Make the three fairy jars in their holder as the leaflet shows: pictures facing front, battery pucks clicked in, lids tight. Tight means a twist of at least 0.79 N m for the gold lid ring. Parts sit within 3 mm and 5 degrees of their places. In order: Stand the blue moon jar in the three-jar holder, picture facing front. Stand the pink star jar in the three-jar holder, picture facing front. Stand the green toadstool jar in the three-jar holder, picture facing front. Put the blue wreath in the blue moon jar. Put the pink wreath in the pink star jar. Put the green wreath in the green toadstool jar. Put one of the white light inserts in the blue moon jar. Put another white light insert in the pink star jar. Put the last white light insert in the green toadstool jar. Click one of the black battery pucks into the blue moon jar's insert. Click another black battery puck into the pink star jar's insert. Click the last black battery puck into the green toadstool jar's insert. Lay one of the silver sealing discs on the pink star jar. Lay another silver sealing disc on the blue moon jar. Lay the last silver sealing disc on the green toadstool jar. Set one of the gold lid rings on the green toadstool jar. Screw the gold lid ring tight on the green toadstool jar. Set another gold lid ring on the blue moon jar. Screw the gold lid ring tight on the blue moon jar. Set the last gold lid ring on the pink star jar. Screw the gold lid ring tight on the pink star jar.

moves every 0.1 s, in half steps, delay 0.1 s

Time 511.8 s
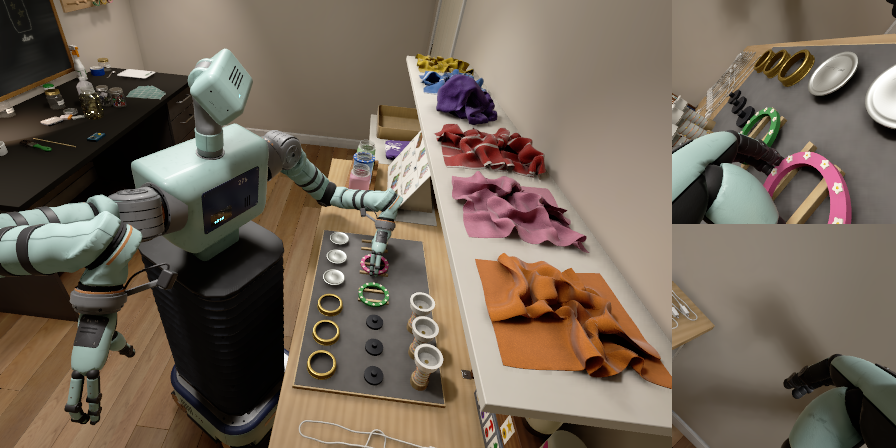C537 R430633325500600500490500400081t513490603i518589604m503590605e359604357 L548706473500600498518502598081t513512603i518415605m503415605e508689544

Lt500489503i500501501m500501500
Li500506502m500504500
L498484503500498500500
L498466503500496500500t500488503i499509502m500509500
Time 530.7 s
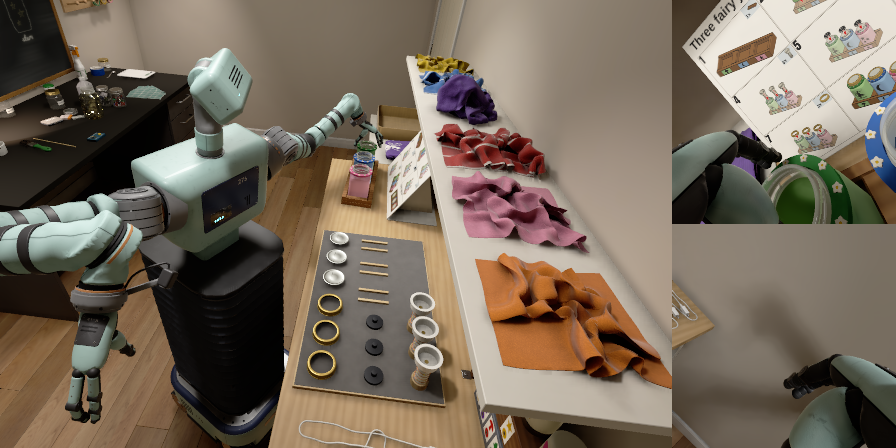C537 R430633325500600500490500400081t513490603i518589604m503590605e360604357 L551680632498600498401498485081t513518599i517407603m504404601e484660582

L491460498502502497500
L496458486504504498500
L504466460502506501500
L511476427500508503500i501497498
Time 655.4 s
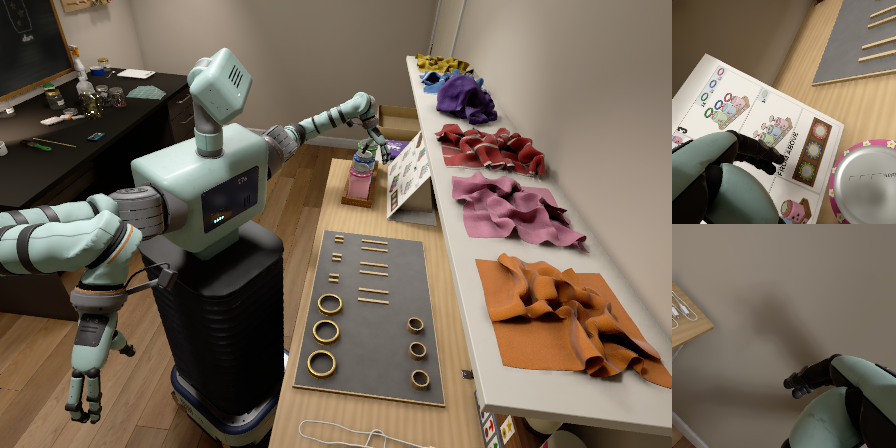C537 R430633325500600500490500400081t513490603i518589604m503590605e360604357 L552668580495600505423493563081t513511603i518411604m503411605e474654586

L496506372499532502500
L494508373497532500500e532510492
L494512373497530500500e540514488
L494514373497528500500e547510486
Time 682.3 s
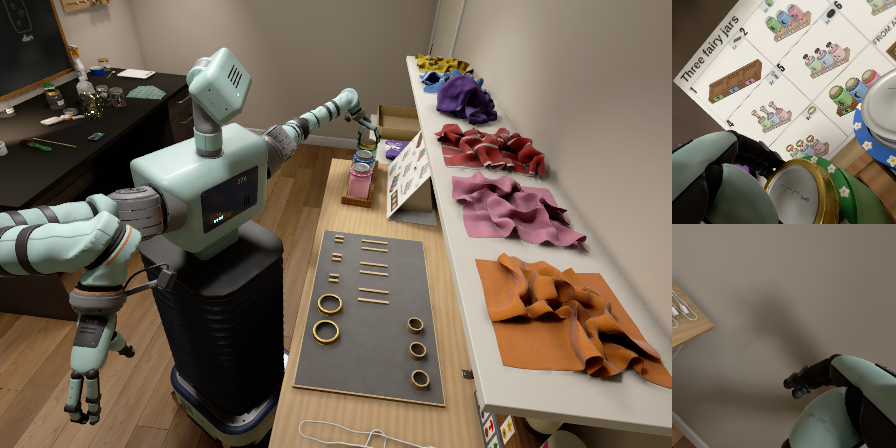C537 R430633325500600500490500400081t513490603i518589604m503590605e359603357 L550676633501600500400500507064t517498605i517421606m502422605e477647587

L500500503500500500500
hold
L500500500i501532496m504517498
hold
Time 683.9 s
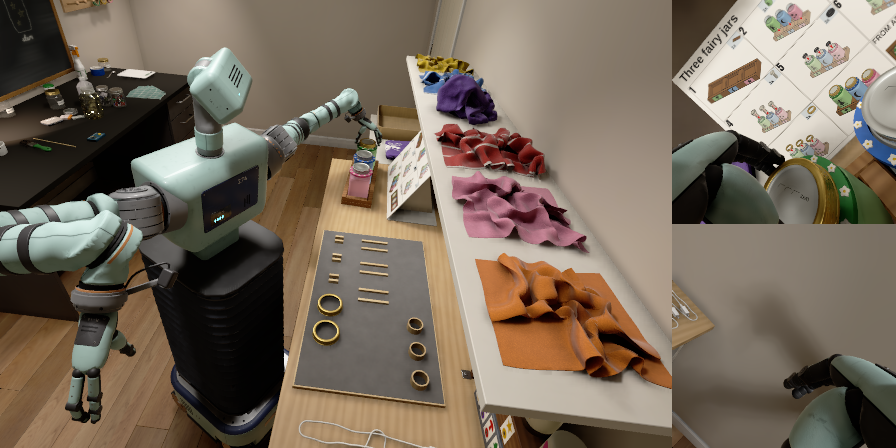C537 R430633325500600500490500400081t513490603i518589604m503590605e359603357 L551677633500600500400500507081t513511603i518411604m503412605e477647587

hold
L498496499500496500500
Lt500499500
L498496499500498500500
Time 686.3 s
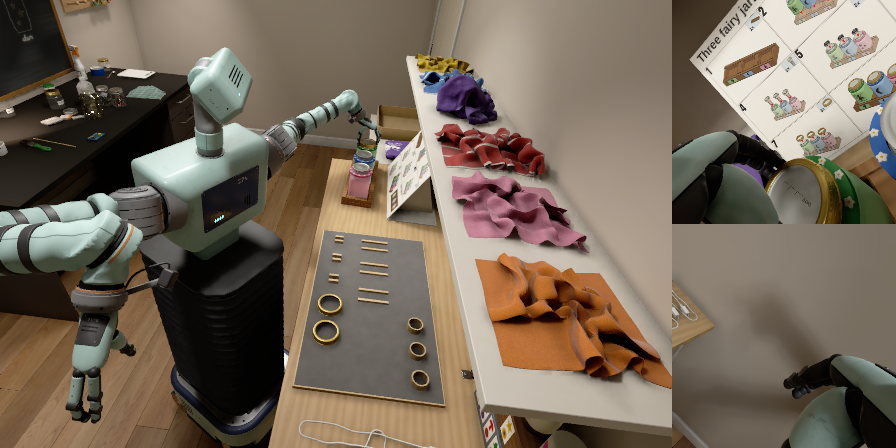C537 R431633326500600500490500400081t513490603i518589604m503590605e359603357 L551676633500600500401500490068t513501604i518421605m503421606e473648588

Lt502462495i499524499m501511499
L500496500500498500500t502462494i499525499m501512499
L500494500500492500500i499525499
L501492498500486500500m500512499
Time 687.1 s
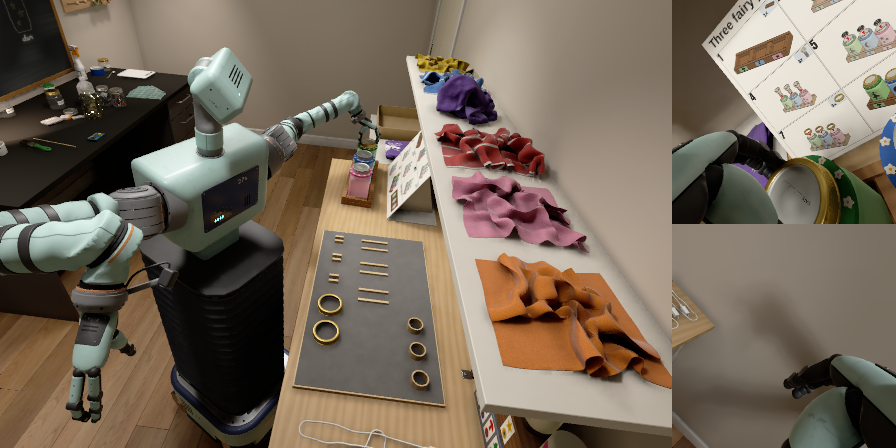C537 R431633326500600500490500400081t513490603i518589604m503590605e359603357 L551676633499600500403499474065t513498605i518421606m503421605e470648588

L497490498500476500500
L500492497500482500500
hold
hold
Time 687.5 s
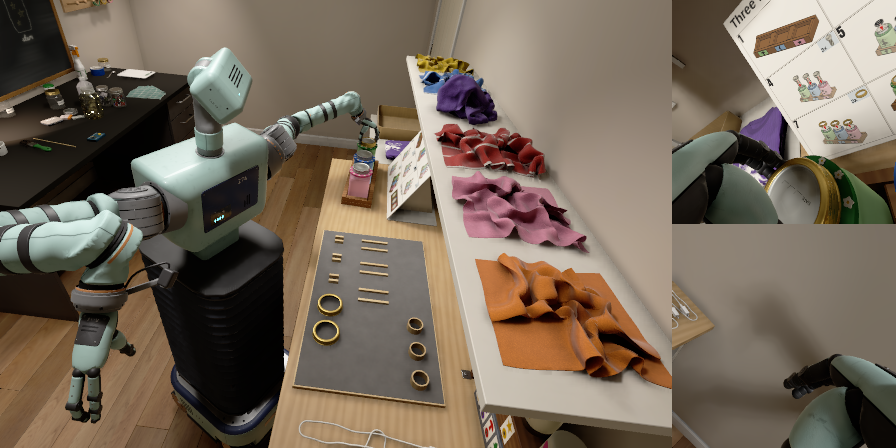C537 R430633326500600500490500400081t513490603i518589604m503590605e359603357 L551675633500600500410500457065t513498605i518420606m503421605e468647588

hold
L497496498
hold
L497498498
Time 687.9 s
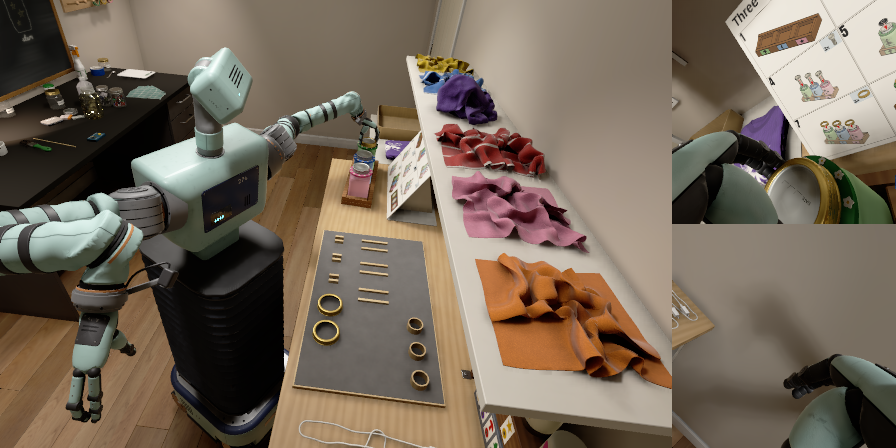C537 R431633326500600500490500400081t513490603i518589604m503590605e359603357 L551675633500600500410500457065t513498605i518420606m503421605e468647588

L497502498
L498502499
L498500499
L498500499
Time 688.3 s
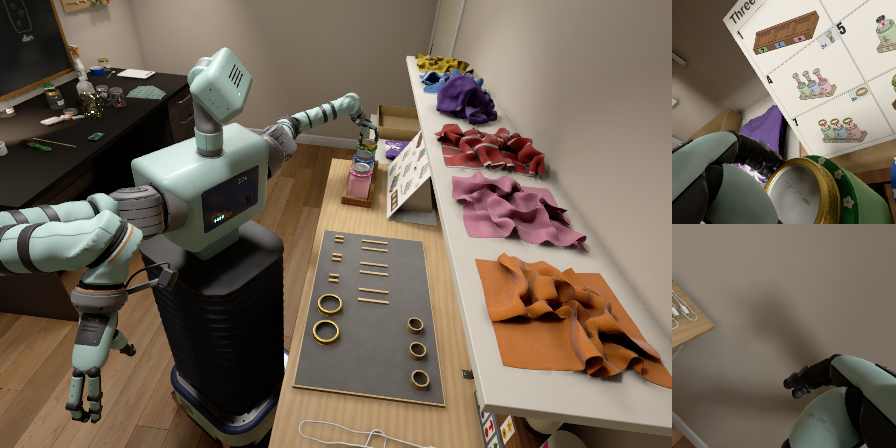C537 R430633326500600500490500400081t513490603i518589604m503590605e359603357 L550676633500600500410500457065t513498605i518421606m503421605e467647588

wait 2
Lt501472497i500520500m501510500
Lt500490500i500507501m500503500
Lt500501500i500499500m500499500
Lt500501500i500499500m500499500
Lt500501500i500498500m500498500
Lt500501500i500498500m500498500
Lt500506500i500495500m500494500
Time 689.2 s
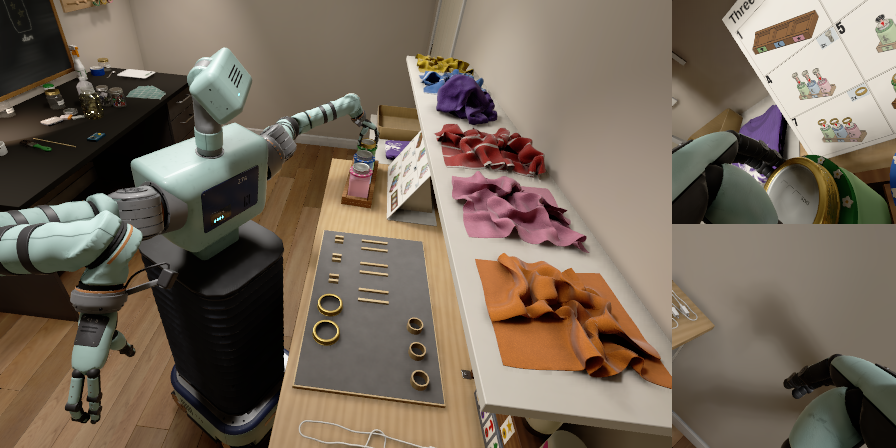C537 R430633325500600500490500400081t513490603i518589604m503590605e359603357 L550677633500600500410500457071t512501604i518417605m503418605e467648588

Lt500509499i500494499m500492500
hold
Lm501497500
hold
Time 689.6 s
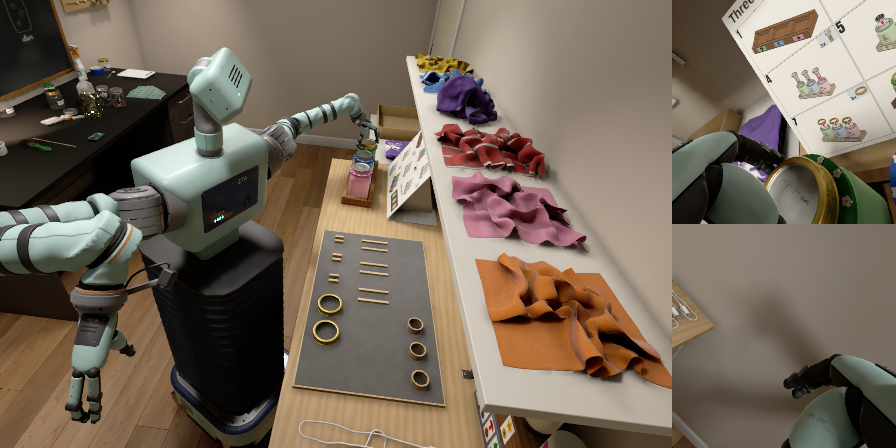C537 R430633325500600500490500400081t513490603i518589604m503590605e359603357 L550677633500600500410500457081t512510604i518411604m503410605e467648588

hold
L498494499
L498478499500502500500
L498462499500506500500
L499464492500522497500
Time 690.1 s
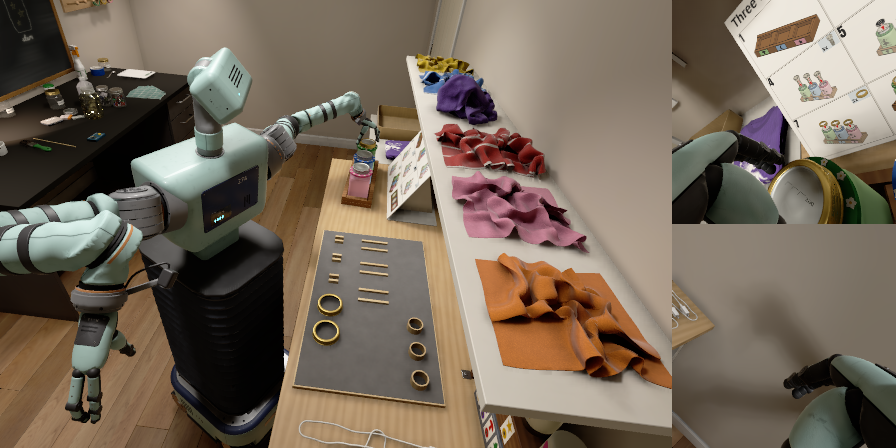C537 R430633326500600500490500400081t513490603i518589604m503590605e359603357 L550674633500600500409500458081t512510603i518411604m504410605e467647588

L499474479500538497500
L498480460500548500500
L497482439500552500500
L495484419500554500500
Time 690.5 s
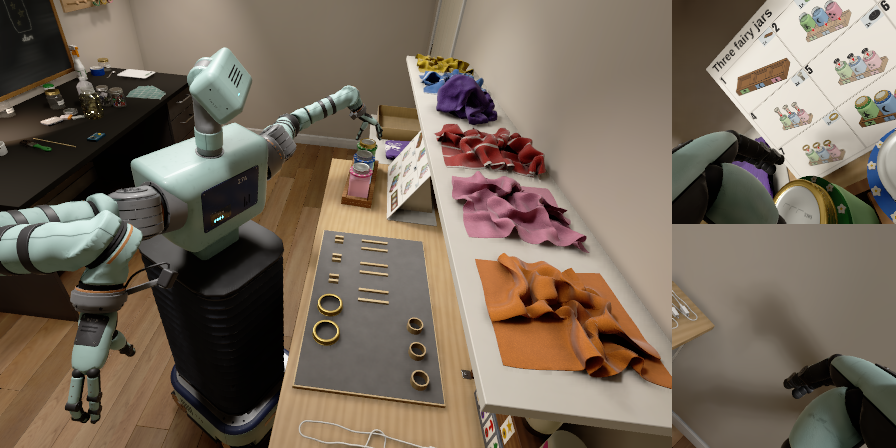C537 R430633326500600500490500400081t513490603i518589604m503590605e359603357 L550669626501600500401501487081t512510603i518411604m504410605e468645589

L496486405499554502500
L495490394499554504500
L492494384499554504500e494510498
L493496380498552503500
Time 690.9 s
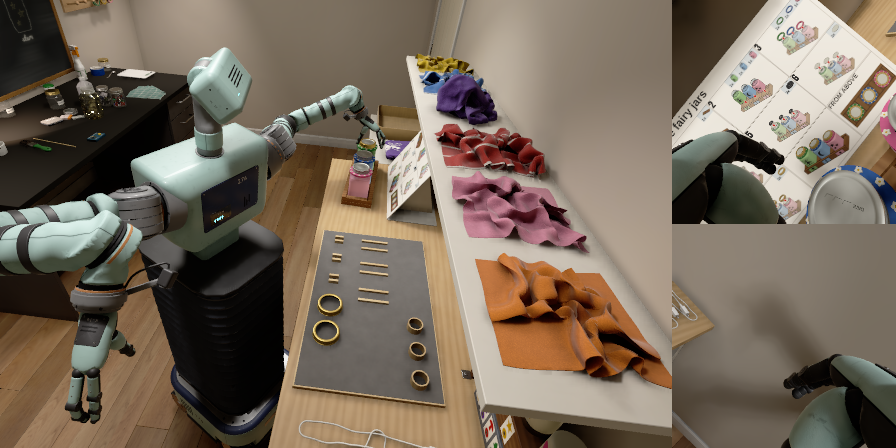C537 R430633325500600500490500400081t513490603i518589604m503590605e360603357 L549667605499600501404499527081t512510603i518411604m504410605e465646589

L491498379499552502500
L490502377500552503500
L490506377499550504500
L490508377499548504500
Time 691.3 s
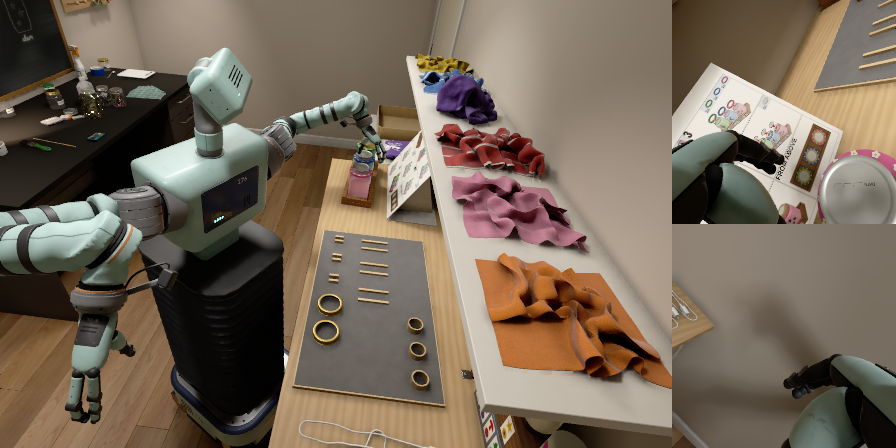C537 R430633325500600500490500400081t513490603i518589604m503590605e360604357 L548667578499600503422497562081t512510603i518411604m504410605e464648588

L489510379499548502500e528510497
L489514379499548502500e535516494
L489516379499546502500
L486518379499546502500
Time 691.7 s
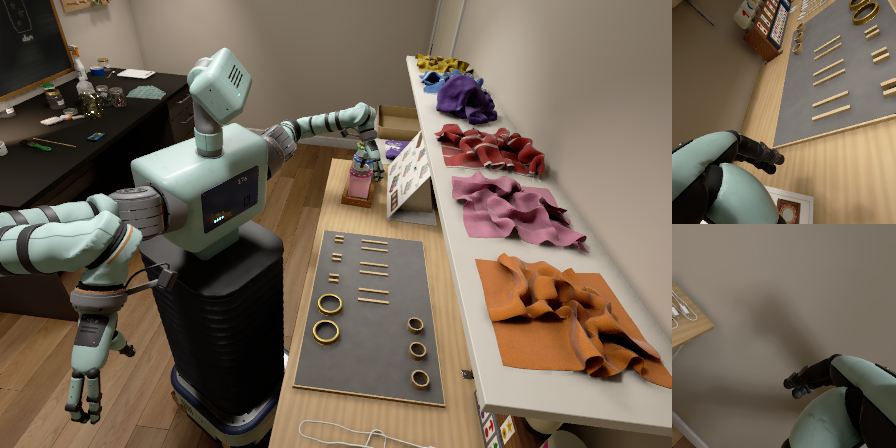C537 R430633325500600500490500400081t513490603i518589604m503590605e360604357 L546670552498600504449495586081t512510603i518411604m504410605e470650588

L485520381497544500500
L483520382497542500500
L482522381499542502500e566512484
L479524381497540500500e573514476
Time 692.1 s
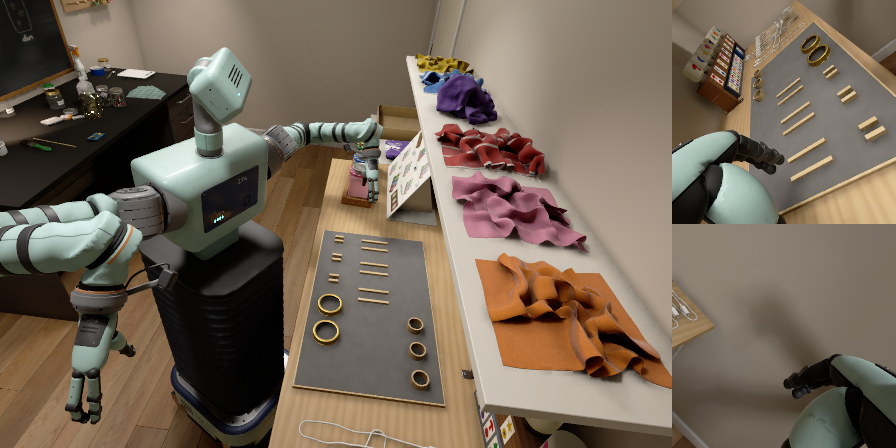C537 R430633325500600500490500400081t513490603i518589604m503590605e359603357 L542675526499600505480495598081t512510603i518411604m504410605e481650586

L476524382497538500500e575510473
L475524383497534500500e581506465
L474526385497532500500e585506457
L470526387497532500500e586512446
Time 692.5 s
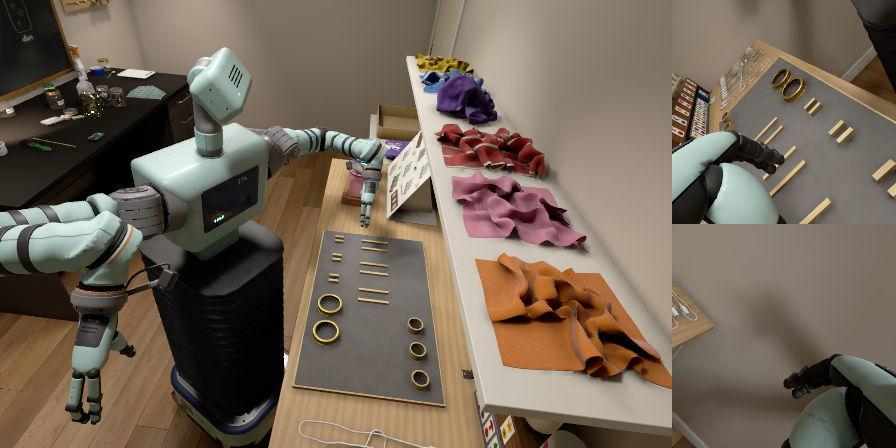C537 R430633325500600500490500400081t513490603i518589604m503590605e359603357 L538681500500600504508496600081t512510603i518411604m504410605e499652580

L467526387497530500500e584520436
L465524386496526499500e579534422
L462524386494524501500e571548411
L458526388496522502500e560556402
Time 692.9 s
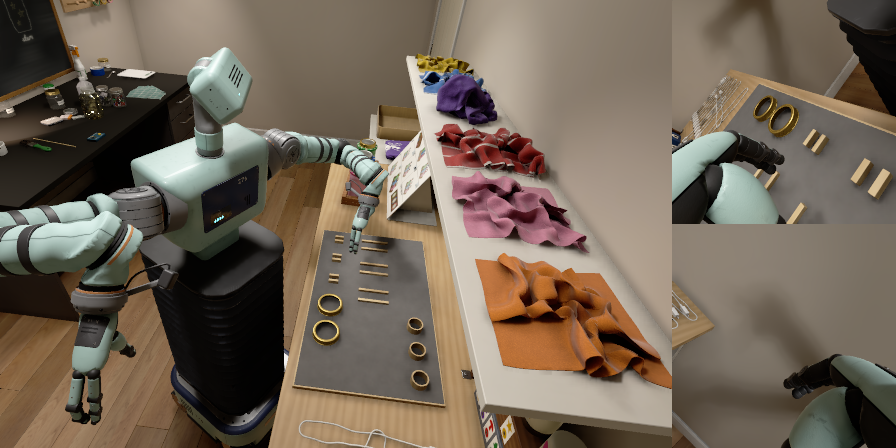C537 R431633325500600500490500400081t513490603i518589604m503590605e359603357 L531688475501600503530497595081t512510603i518411604m504410605e518656565

L457524390496520502500e549558393
L454524390496518499500e537556389
L452524390496514499500e527552386
L451520395497512500500e514546389
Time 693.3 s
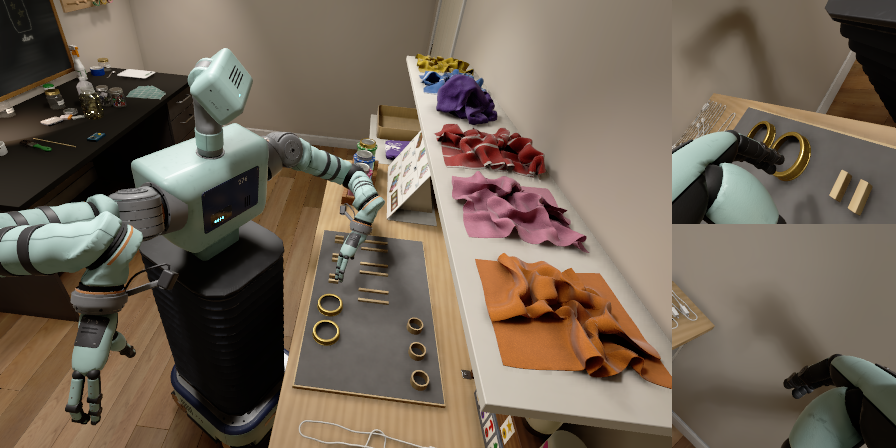C537 R431633325500600500490500400081t513490603i518589604m503590605e359604357 L522694451501600502544498590081t512510603i518411604m504410605e529668543

L454518403497510500500e503538396
L464514426497508500500
L473510453
L485502478
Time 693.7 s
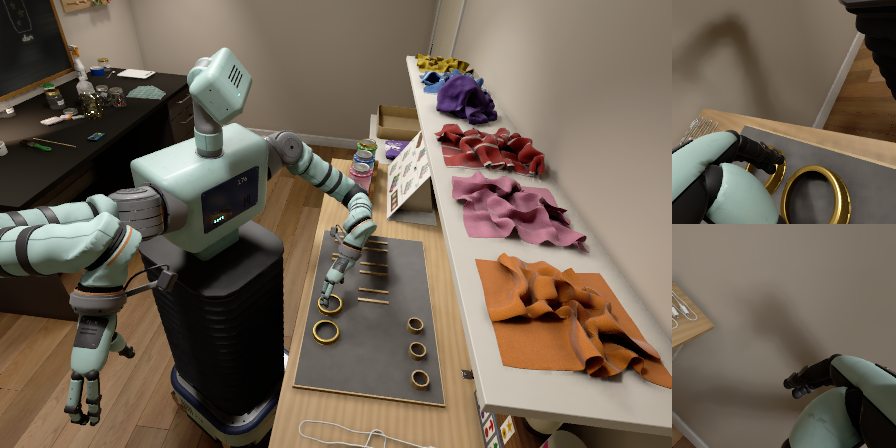C537 R430633325500600500490500400081t513490603i518589604m503590605e359603357 L514698432500600501551499586081t512510603i518411604m504410605e531675521

L495498493497500500500
hold
hold
hold
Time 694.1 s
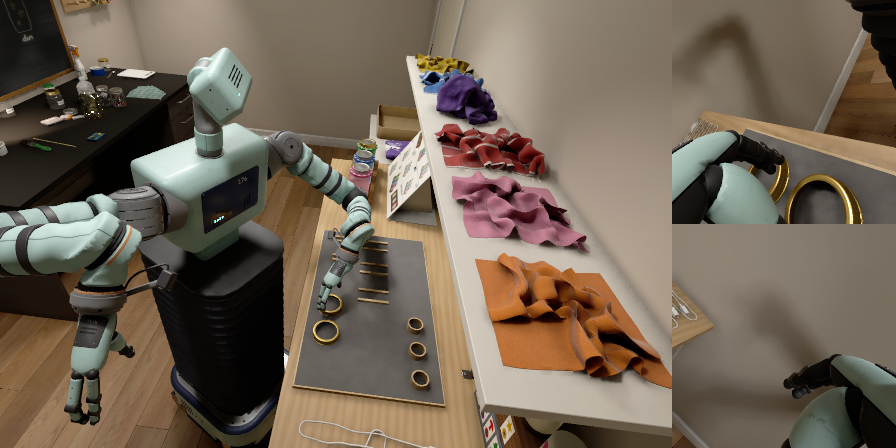C537 R430633325500600500490500400081t513490603i518589604m503590605e359603357 L513699430500600500551500586081t512510603i518411604m504410605e531676518

hold
L499498504
hold
hold
L500498503
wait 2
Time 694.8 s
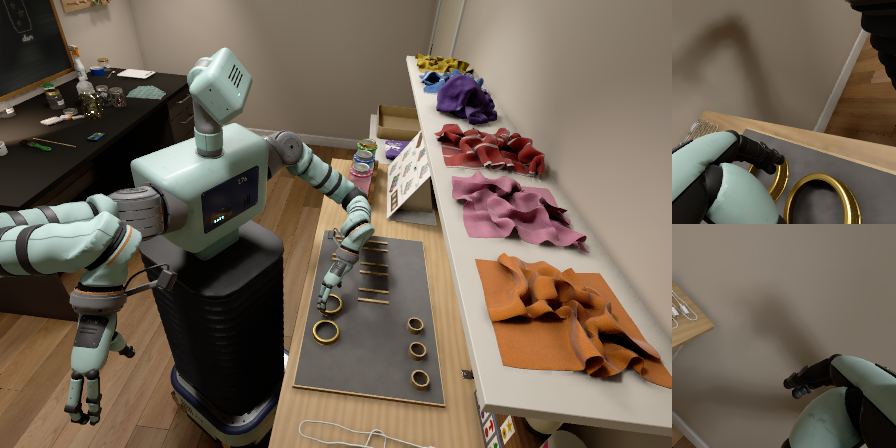C537 R430633325500600500490500400081t513490603i518589604m503590605e359603357 L513699430500600500551500586081t512510603i518411604m504410605e531676518

L499514504
L499532504
L499534504
L500526503
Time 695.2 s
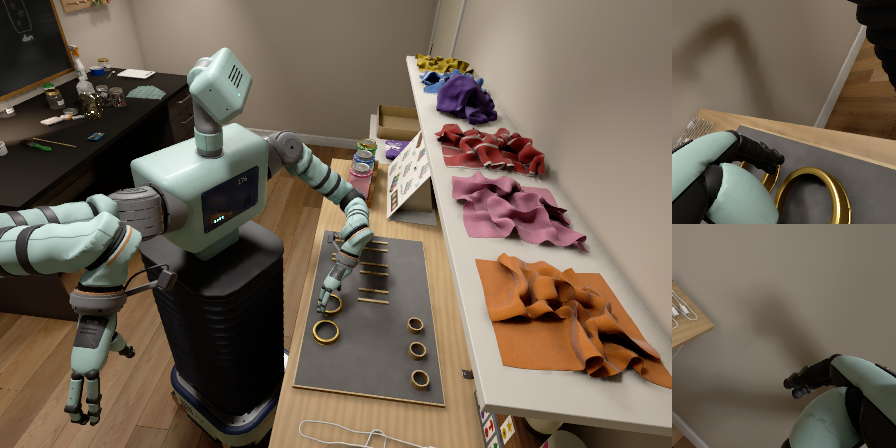C537 R430633325500600500490500400081t513490603i518589604m503590605e359603357 L513704430500600500551500586081t512510603i518411604m504410605e529678519

L499514502
L499504502
hold
hold
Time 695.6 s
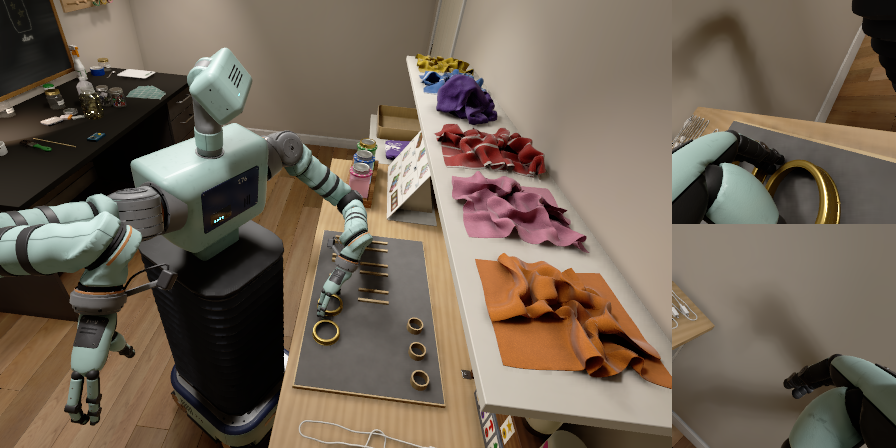C537 R430633325500600500490500400081t513490603i518589604m503590605e359603357 L513707430500600500551500586081t512510603i518411604m504410605e527680520

Lt500498501i500503501m500503500
Lt500493501i500508501m500508500
Lt500489501i500511501m500512500
Lt500489501i500512500m500512500
Lt500493501i500507500m500511500
Lt500498501i500501501m500499500
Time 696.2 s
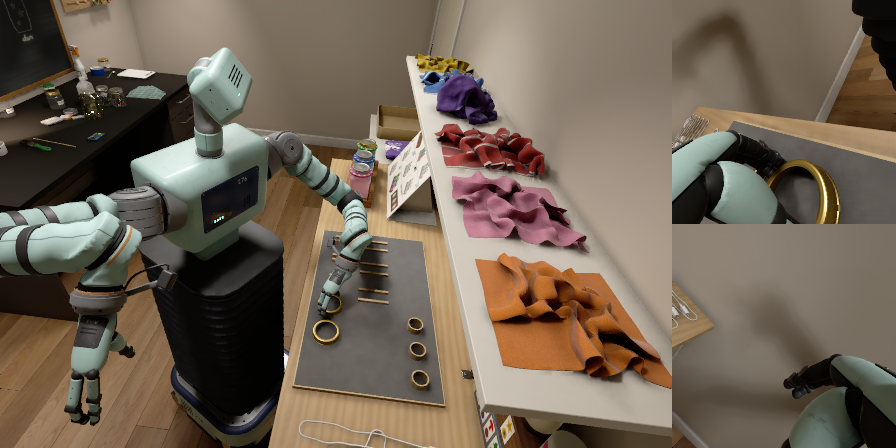C537 R430633325500600500490500400081t513490603i518589604m503590605e359603357 L513707430500600500551500586071t512504605i518420605m504420605e527680520

Lt500493501i500503501m500499500
Lt500488502i499506501m499500500
L499494504m500503500
L501480506500498500500t501489501i499509500m500505500
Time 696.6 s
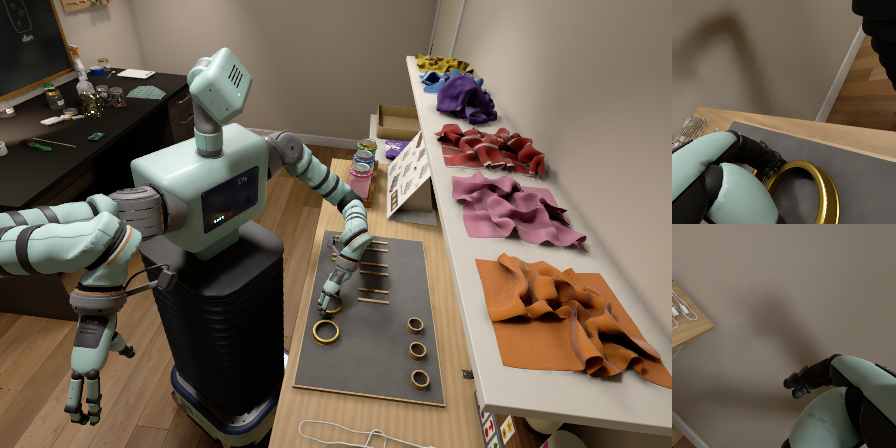C537 R430633325500600500490500400081t513490603i518589604m503590605e359603357 L513707430500600500551500586069t512502605i518421606m504420605e527680520

L506464512499494502500e509488507
L520454536497490500500e511480534
L536452561497486500500e512470563
L547452583499482502500e506460586
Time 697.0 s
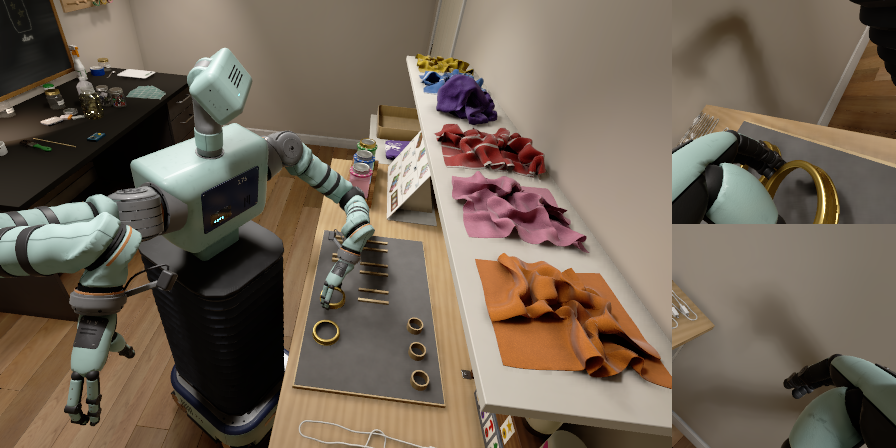C537 R430633325500600500490500400081t513490603i518589604m503590605e359604357 L515700434500600499547501588068t512502605i517422605m503421605e529677524

L552454595500480500500e496450599
L555456602500478500500e484446604
L555460605502476501500e472446606
L552466605502474501500e461446601
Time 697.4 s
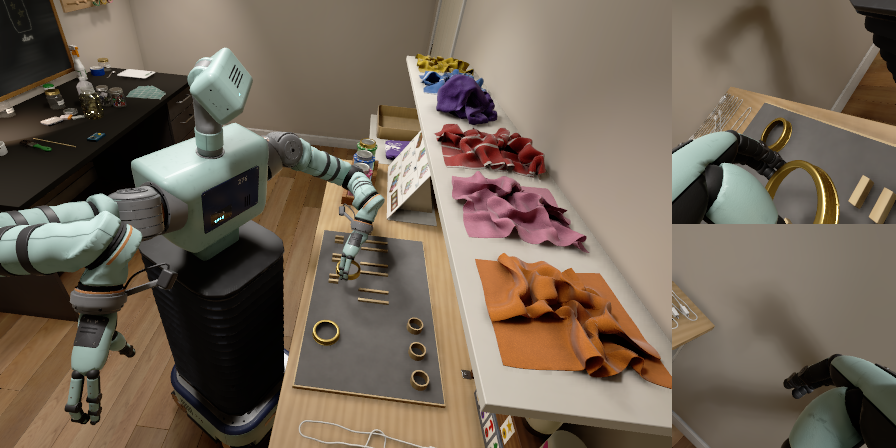C537 R430633325500600500490500400081t513490603i518589604m503590605e359603357 L526690453500600498533502594068t513502605i517422605m503421605e528667545

L551470607500472500500t499489502i500508501e447448599
L547472608500468500500e436454590
L544472612500464500500t499488501i500509501m501505500e426466577
L542472612503458500500e420476569
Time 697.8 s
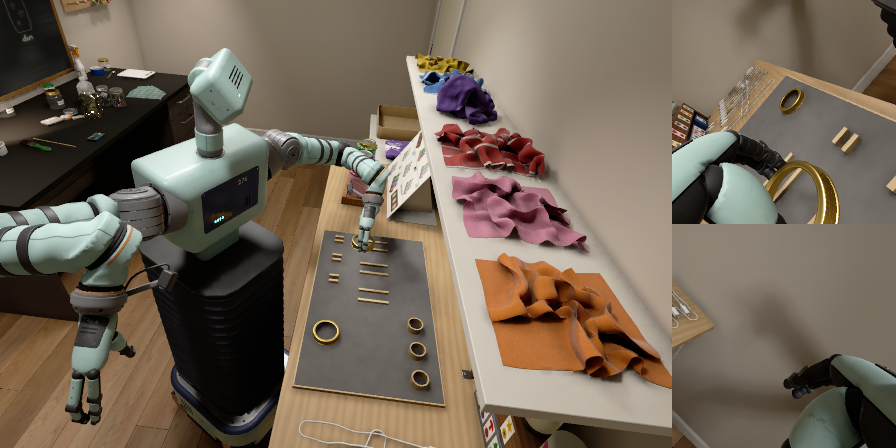C537 R430633325500600500490500400081t513490603i518589604m503590605e359604357 L537684477500600497511503599068t512502605i518422606m503421605e516656567

L538474614503454500500e417488557
L533476613500450500500
L529476612502446501500
L522478607503446500500t501488501
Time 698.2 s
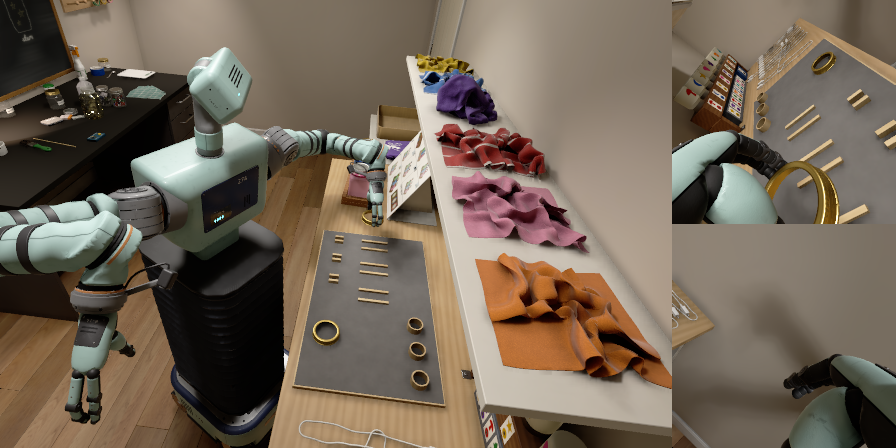C537 R430633325500600500490500400081t513490603i518589604m503590605e359603357 L546678501500600496477504597067t511502605i518422606m504422605e497654580

L517480600503446500500
L514480595503444500500e435502518
L511482590503444500500
L507482585500444500500
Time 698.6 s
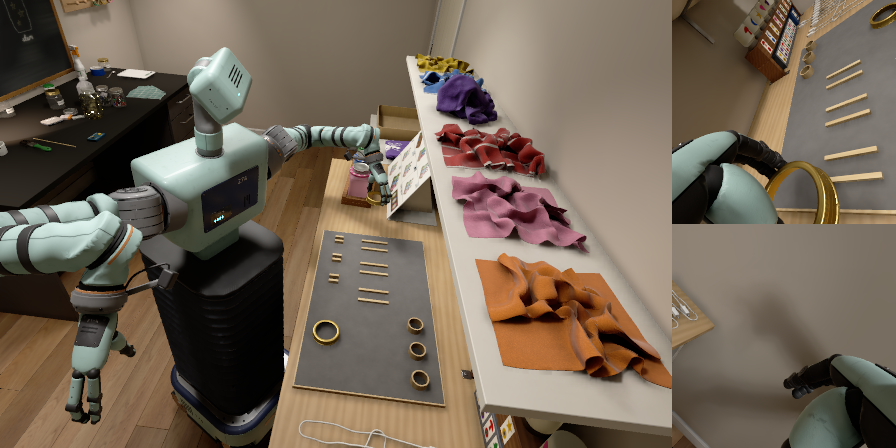C537 R430633325500600500490500400081t513490603i518589604m503590605e360603357 L550674523501600498440503580067t511502605i518423606m504422605e482653585

L504482582500444500500
L501486580502444501500t502488501m500504500
L500486577502444501500
L500486574501446498500e465492503
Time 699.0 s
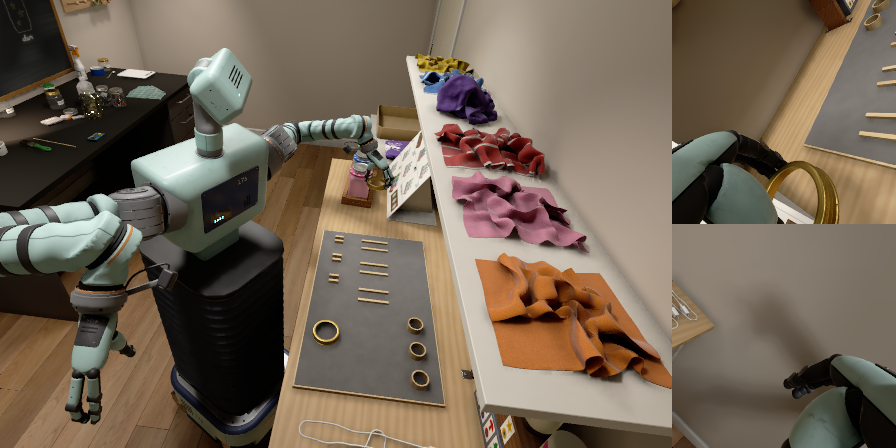C537 R430633325500600500490500400081t513490603i518589604m503590605e360604357 L551670541502600498413503549067t512502605i518423606m504422605e471651587

L499488573501446498500e468490502
L497488569502444501500e473484505
L495488567502444501500e480492502
L496490566500446500500e488504499
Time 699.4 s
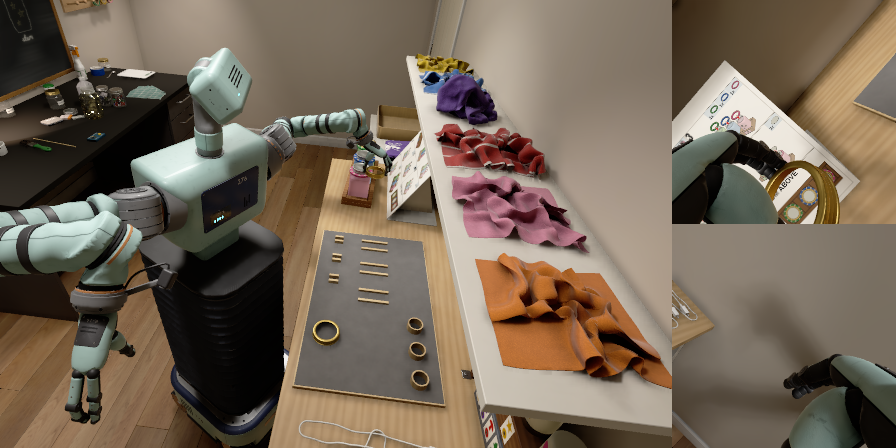C537 R430633325500600500490500400081t513490603i518589604m503590605e359603357 L551668556502600499400502510067t513502605i518422606m504422605e464648588

L495492565500446500500e495512496
L495492565502444501500e501506498
L493494563502444501500e502496501
L493496563502446501500e504498501
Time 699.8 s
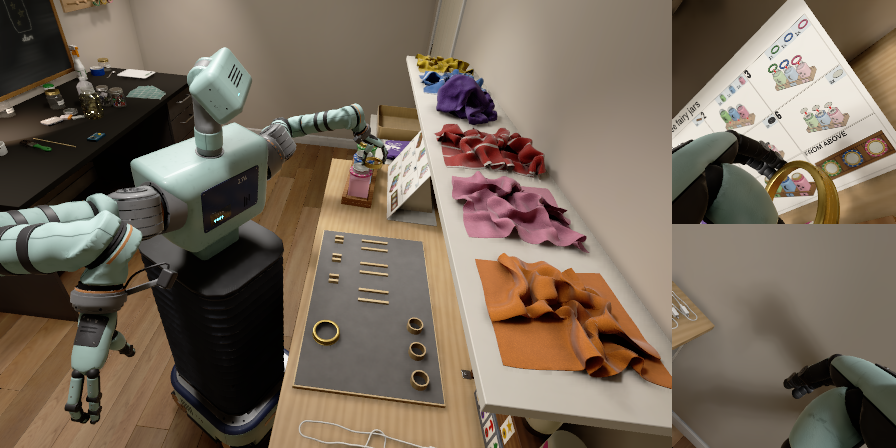C537 R430633325500600500490500400081t513490603i518589604m503590605e359603357 L550666571502600500405502468067t513502605i518422606m504422605e462649588

L493498563502446501500e506494502
L493500561502446501500e512494501
L491504559500444500500e513502500
L491506559500444500500e514496501
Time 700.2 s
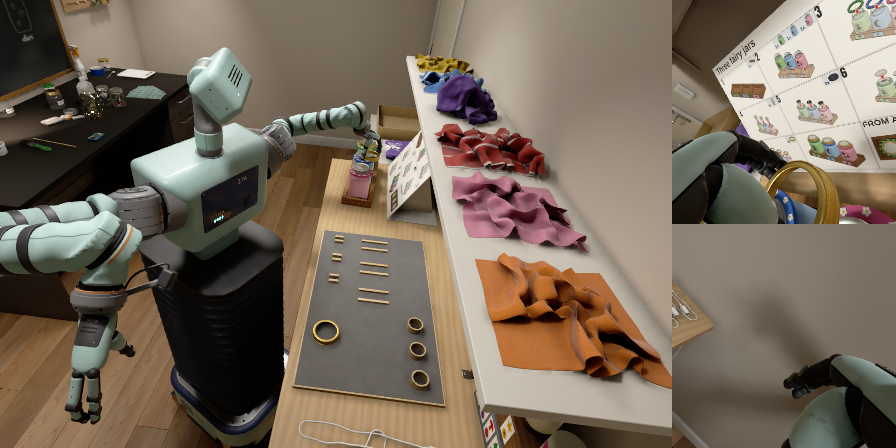C537 R430633325500600500490500400081t513490603i518589604m503590605e359603357 L549666584501600501426501433067t513502605i518422606m504422605e463648588

L490510561500446503500e515484504
L490514561500446503500e517496501
L491516557500448500500e518502499
L492514545500460500500e514492501
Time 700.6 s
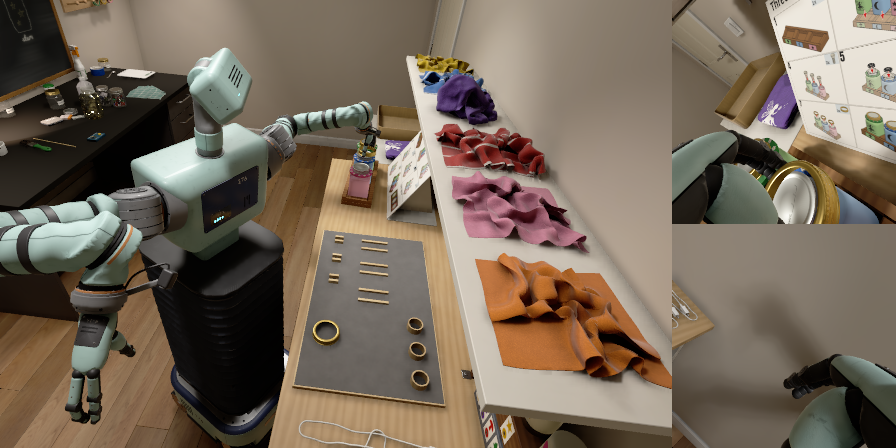C537 R430633325500600500490500400081t513490603i518589604m503590605e359603357 L547668597500600500460500409067t513502605i518422606m504422605e467647588

L494510531499472502500e512492501
L496504515500486500500e504496501
L498500503
L497496500502500501500
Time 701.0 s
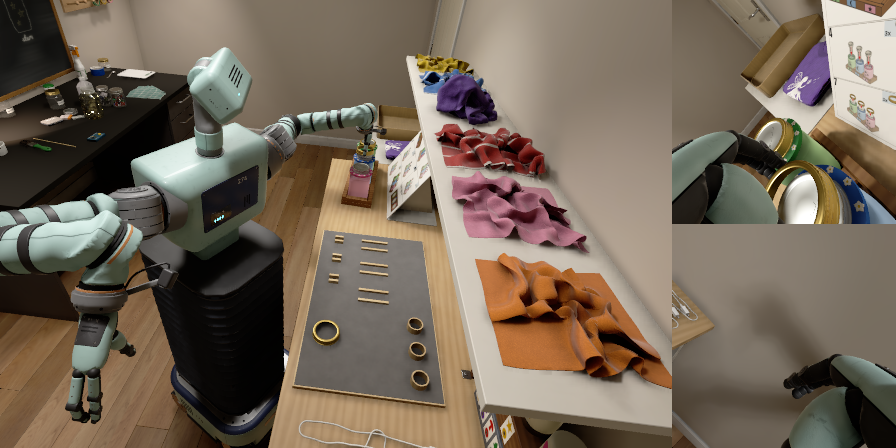C537 R430633325500600500490500400081t513490603i518589604m503590605e360604357 L546671605500600499481499402067t513502605i518422606m504422605e469646589

hold
L500498500
L500502497504500501500t499488501i499509500
L500504497508500503500
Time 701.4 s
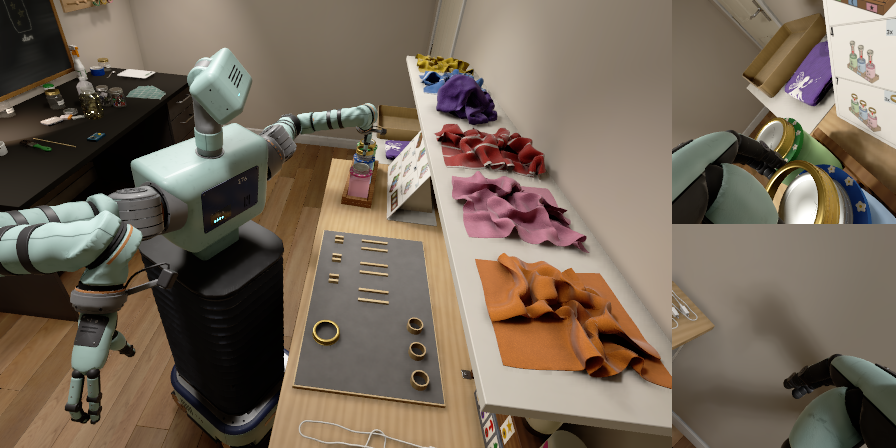C537 R430633325500600500490500400081t513490603i518589604m503590605e360604357 L546671605500600500481500402067t513502605i518422606m504422605e469645589

L500504497505500504500
L498504499
L498506499
L500506500
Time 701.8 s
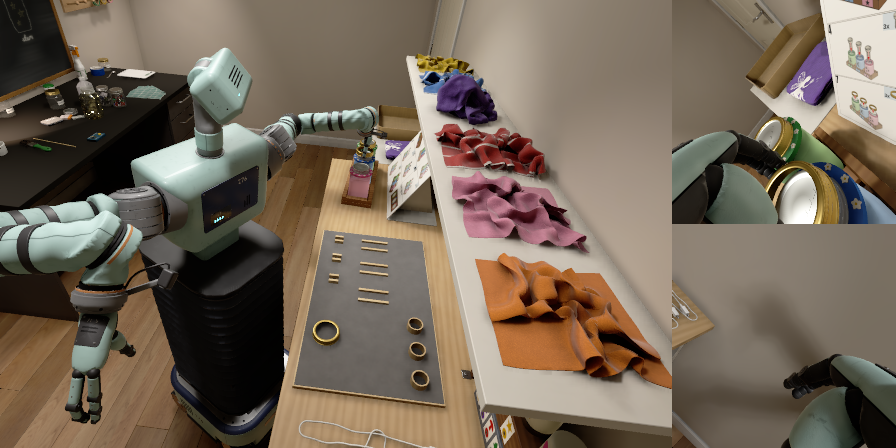C537 R430633325500600500490500400081t513490603i518589604m503590605e360604357 L546672604498600504481503402067t512502605i518423606m504422605e469645589

L500504500
L500504500
L500504500
L500504500t501488502
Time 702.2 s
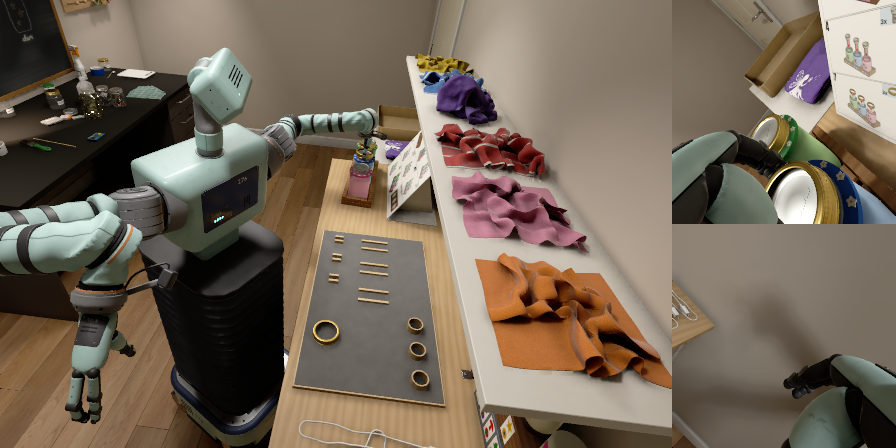C537 R430633325500600500490500400081t513490603i518589604m503590605e360604357 L546674604498600503481503402067t512502605i518423606m504422605e469646589

L499502502
L497500500
hold
hold
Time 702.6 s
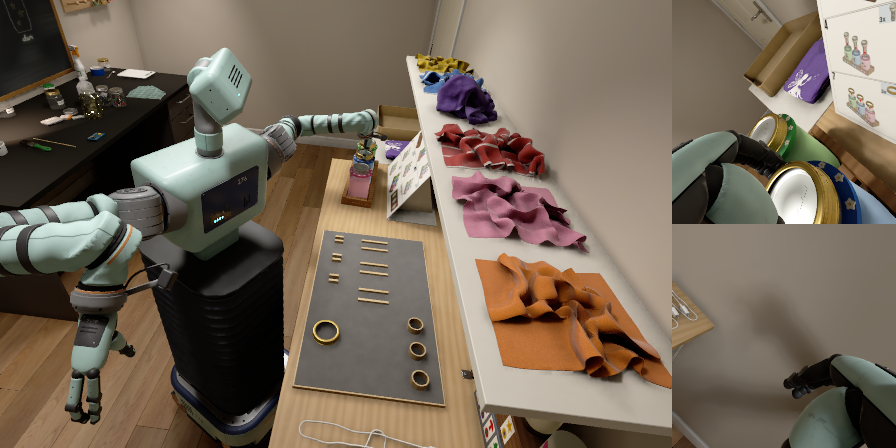C537 R430633325500600500490500400081t513490603i518589604m503590605e360604357 L546675604498600503481503402067t512502605i518423605m504422605e469646588

L499500502500522500500t501485501i499511501m500505500
L500502500500548500500t502480501i499514501m500507500
L498502499500570500500t501479501
L498502499500588500500i500515500m501508500
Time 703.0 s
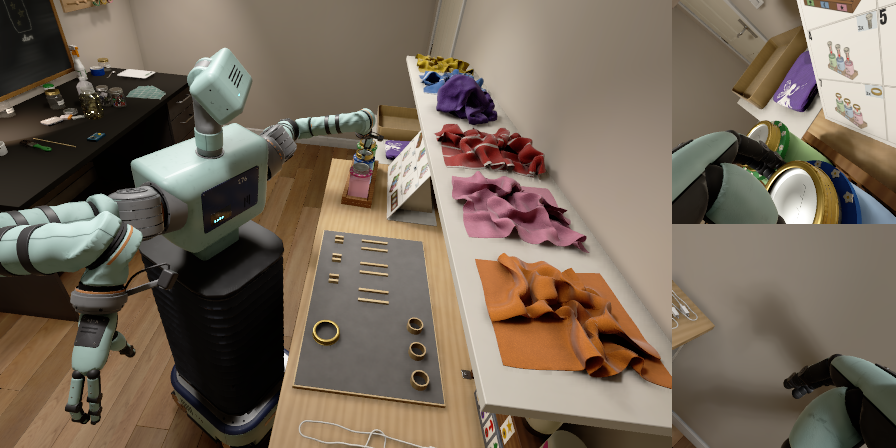C537 R430633325500600500490500400081t513490603i518589604m503590605e360604357 L546675604498600504465503407067t513502605i517422606m503422605e466651587

L499502502500596500500
L499502502500598500500e468536482
L497502500498598499500t499480501
L497502500498598499500e501516493
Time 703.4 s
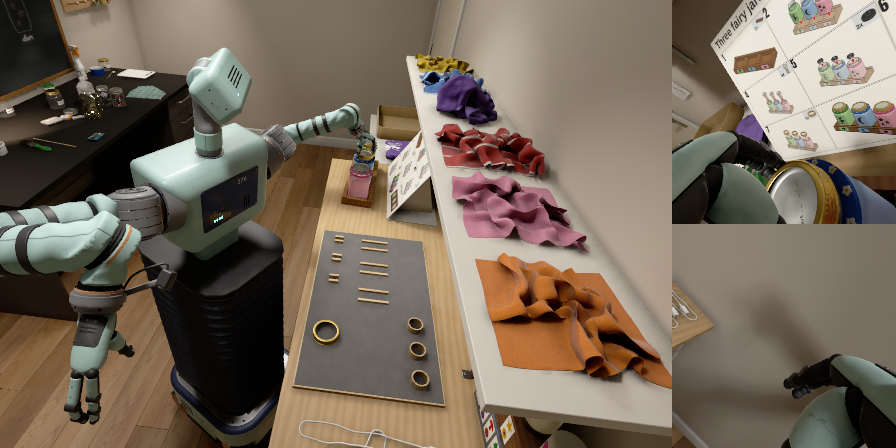C537 R430633325500600500490500400081t513490603i518589604m503590605e359604357 L546675604500600504413502451066t514501605i518423606m504422606e457659584

L497502500500598500500
L498502503500598500500
L498502503498598499500e548482510
L498502503498594499500
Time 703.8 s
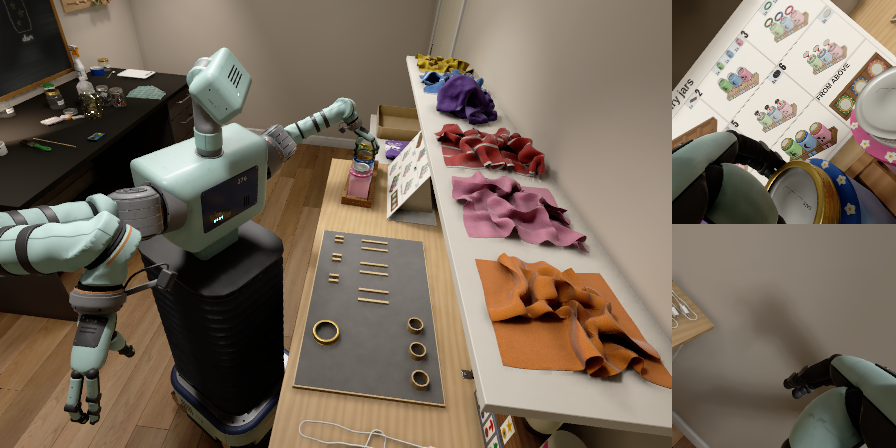C537 R430633325500600500490500400081t513490603i518589604m503590605e359603357 L545675604503600502403502523066t513502605i518423606m504422606e461659584

L499502502500578500500
L499502502500560500500
L500500503500534500500t498480500
hold
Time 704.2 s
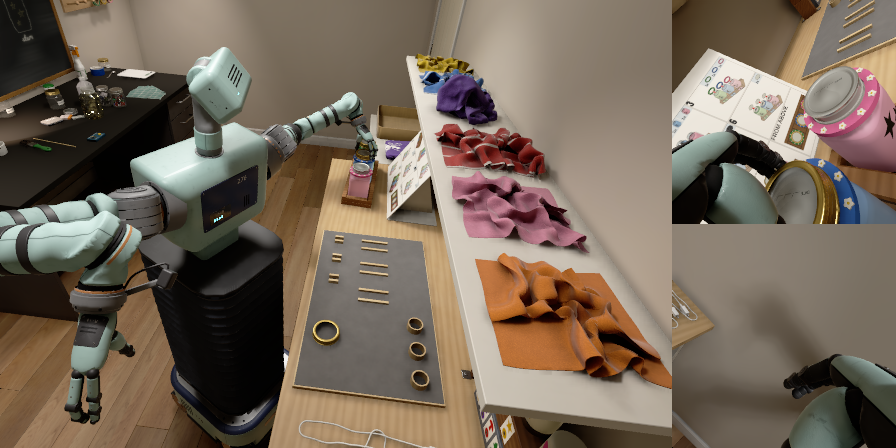C537 R430633325500600500490500400081t513490603i518589604m503590605e359603357 L545676604504600499432503573066t513502605i518423606m504422606e471653587

hold
hold
Lt498482501i499512500m500506500
L500498500t499493501i500505500m500502500
L500496500t500501500i500499500m500499500
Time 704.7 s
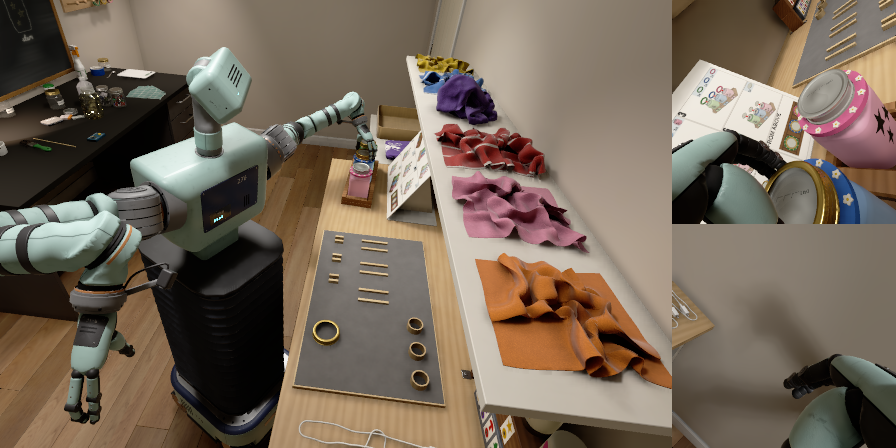C537 R430633325500600500490500400081t513490603i518589604m503590605e359603357 L545676604504600499435503576066t513502605i518423606m504422606e472652587

L500494500500498500500
L500494500500478500500t500501500i500498500m500498500
L500496500500454500500t500502500i500498500m500498500
L498496499500430503500t500504499i500495500m500495500e455534490
